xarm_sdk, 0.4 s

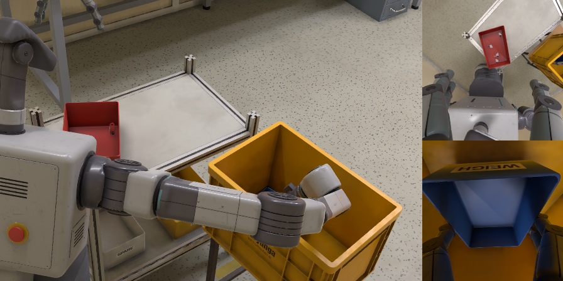R 485 -628 581, 20 38 -90, -88 47 0, 115, tips 0 -67 146, 12 65 147, -12 65 148. L 489 -41 1132, 0 0 -100, 0 -100 0, 126, tips 0 75 145, 12 -74 147, -12 -74 147. Camera -649 -521 1879, 73 7 -68, 17 -98 7
right.set_servo_cartesian([485.1, -628.3, 580.8, -179.9, 25.4, -118.0])
right.set_gripper_position(776)
right.move_thumb(0.0, -67.2, 145.9)
right.move_index(11.5, 64.9, 147.0)
right.move_middle(-11.5, 64.9, 147.6)
left.set_servo_cartesian([488.7, -40.9, 1132.2, -179.9, 0.1, 0.1])
left.set_gripper_position(850)
left.move_thumb(0.0, 75.2, 145.4)
left.move_index(11.5, -74.1, 146.5)
left.move_middle(-11.5, -74.1, 146.5)

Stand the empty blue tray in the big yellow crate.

right.set_servo_cartesian([486.5, -628.9, 570.2, -179.8, 25.4, -118.0])
right.set_gripper_position(675)
right.move_thumb(0.0, -47.7, 149.1)
right.move_index(11.5, 44.5, 149.9)
right.move_middle(-11.5, 48.0, 150.5)
left.set_servo_cartesian([488.4, -40.8, 1132.3, -179.9, 0.1, 0.0])
